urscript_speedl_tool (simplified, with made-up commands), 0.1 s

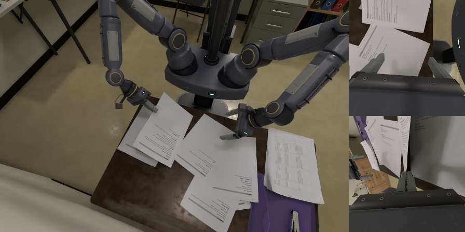R -102 704 427, 65 71 -27, -66 71 27, 2. L 213 694 340, -56 81 20, 33 0 94, 110. Base. Camera 834, -1 87 49, 100 1 0

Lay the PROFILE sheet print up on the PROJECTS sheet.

right: speedl(in_tool([0.050, 0.182, -0.109, 0.00, 0.00, 0.00]), a=5)
right: rq_move(255)
left: speedl(in_tool([0.000, 0.000, 0.000, 0.00, 0.00, 0.00]), a=5)
left: rq_move(0)
set_base([0.000, 0.000, 0.00])
